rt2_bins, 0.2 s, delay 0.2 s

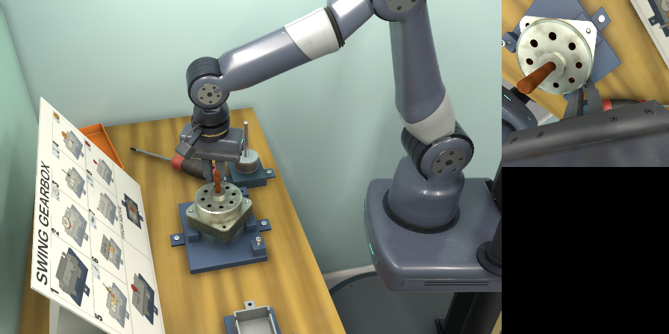R 500 66 84, 0 -1 -100, 98 -19 0, 10. Base. Camera 417 885 791, 1 -77 -63, -100 0 -1

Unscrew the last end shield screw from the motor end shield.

0 130 128 128 128 128 199 240 128 128 128
